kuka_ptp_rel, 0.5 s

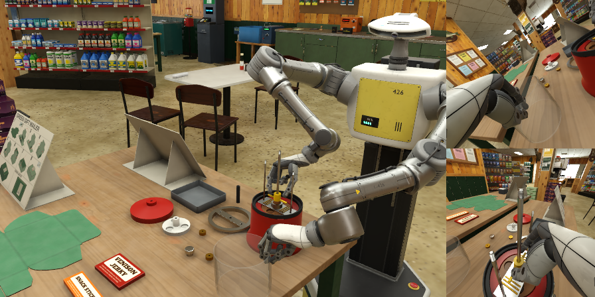R joints 103 39 -111 110 -114 92 11, 587 -167 191, 53 4 -85, 8 -100 0, 22, tips 14 24 134, 16 77 136, 7 47 80, -11 43 71. L joints 73 16 -54 35 114 -48 -62, 834 -32 135, 12 -34 -93, -32 87 -36, 0, tips 17 -43 133, 26 -57 135, 7 -56 135, -11 -47 60. Torso joints 683. Base. Camera 1569 411 794, -72 -59 -37, -64 77 0

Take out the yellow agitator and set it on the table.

R: PTP_REL {A1 -0.47, A2 -0.34, A3 -0.12, A4 -0.25, A5 -0.35, A6 -0.07, A7 0.27}
R: GRIP(15.8)
R: SET_thumb({thumb_x 1.5, thumb_y 5.1, thumb_z 0.1})
R: SET_index({index_x 0.1, index_y -6.1, index_z 0.0})
L: PTP_REL {A1 0.03, A2 -0.06, A3 0.05, A4 -0.14, A5 0.00, A6 -0.05, A7 -0.08}
